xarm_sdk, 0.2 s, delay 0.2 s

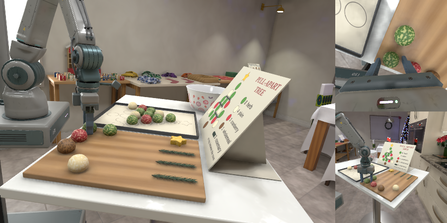R 316 -214 30, 0 0 -100, 26 -96 0, 60. Base. Camera 412 -912 303, 22 93 -28, 97 -20 10
arm.set_servo_cartesian([316.2, -214.3, 30.5, 179.9, 0.1, 15.2])
arm.set_gripper_position(465)
base.move(0.0, 0.0, 0.0)

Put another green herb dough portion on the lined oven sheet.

arm.set_servo_cartesian([316.3, -214.3, 30.5, 179.8, 0.1, 15.2])
arm.set_gripper_position(353)
